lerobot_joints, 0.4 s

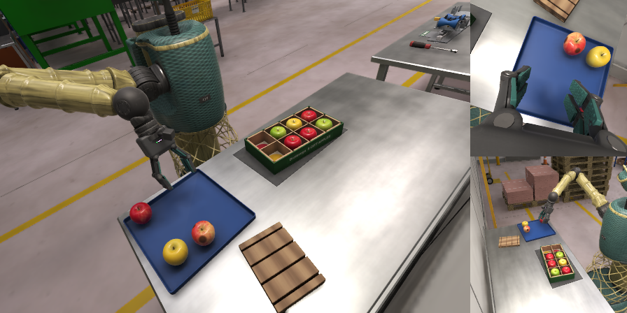R joints 155 62 33 127 95 58 43, 649 -319 123, 43 9 -90, 20 -98 0, 73. Torso joints 500. Camera 1171 -386 599, -67 33 -67, 55 82 -14
{"j1.pos": 154.7, "j2.pos": 61.9, "j3.pos": 33.0, "j4.pos": 126.8, "j5.pos": 95.3, "j6.pos": 58.5, "j7.pos": 43.5, "grip.pos": 65, "t1.pos": 499.8}

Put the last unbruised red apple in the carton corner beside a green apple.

{"j1.pos": 161.7, "j2.pos": 73.7, "j3.pos": 27.9, "j4.pos": 125.1, "j5.pos": 90.8, "j6.pos": 67.9, "j7.pos": 41.2, "grip.pos": 65, "t1.pos": 500.1}
